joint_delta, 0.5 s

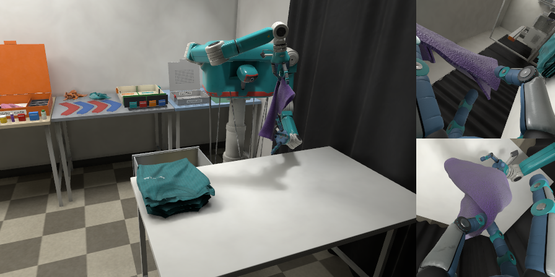R joints 97 11 -50 70 92 -103 -10, 412 91 1333, -6 18 -98, 0 98 18, 1, tips 0 -6 125, 76 0 122, 0 8 126, -76 0 122. L joints -7 6 -11 79 133 -66 -54, 369 104 1031, 46 -79 41, -76 -59 -28, 36, tips 0 25 123, 96 0 108, 0 -25 123, -95 0 110. Torso joints 656. Base. Camera 1773 -472 1615, -91 15 -39, 15 99 3

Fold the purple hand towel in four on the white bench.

R500500500500500500499499t500528479i501500499m500461465r499500500 L507478489495486516493501t500500500i500500500m500500500r498500498 B500500500
